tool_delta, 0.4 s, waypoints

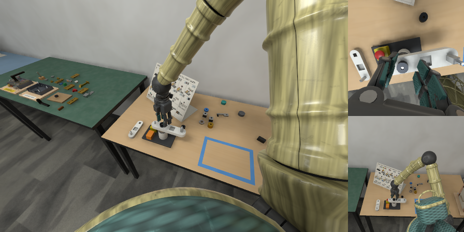R -55 538 505, 0 100 1, 66 1 -75, 46. Base. Head -16 45. Camera 698, 0 71 71, 100 0 0

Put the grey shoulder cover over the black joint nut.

R580530500500500500498 B501500500 E501500
